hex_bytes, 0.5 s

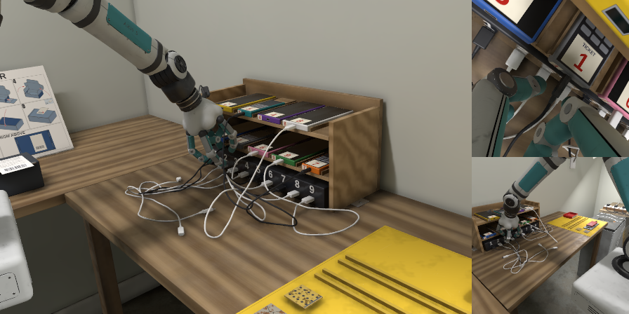R -56 377 1101, 43 86 26, 42 6 -91, 44, tips 0 -20 146, -20 7 93, 12 16 146, -29 39 146, -46 -15 147. Base. Camera 459, -2 34 94, 100 7 0

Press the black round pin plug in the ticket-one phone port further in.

8098087C682D793827B9A800800800800800800800800800800800800800800800800800800
